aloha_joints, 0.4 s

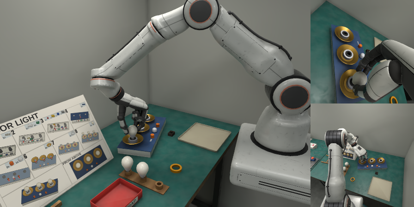R joints -10 44 85 -58 91 113, 634 -23 104, 1 -1 -100, -42 -91 0, 35, tips 20 34 177, 34 90 178, 9 92 178, -14 58 81, -31 59 73. Torso joints 576. Base. Camera 151 775 594, 39 -84 -37, -91 -41 -1
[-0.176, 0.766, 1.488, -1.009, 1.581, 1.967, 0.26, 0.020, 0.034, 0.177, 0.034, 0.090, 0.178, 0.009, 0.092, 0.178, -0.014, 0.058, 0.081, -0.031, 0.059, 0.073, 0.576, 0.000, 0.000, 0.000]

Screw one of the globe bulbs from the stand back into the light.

[-0.063, 0.970, 1.118, -0.875, 2.060, 2.193, 0.15, 0.024, 0.053, 0.173, 0.032, 0.078, 0.175, 0.009, 0.082, 0.175, -0.014, 0.060, 0.080, -0.031, 0.060, 0.072, 0.576, 0.000, 0.000, 0.000]
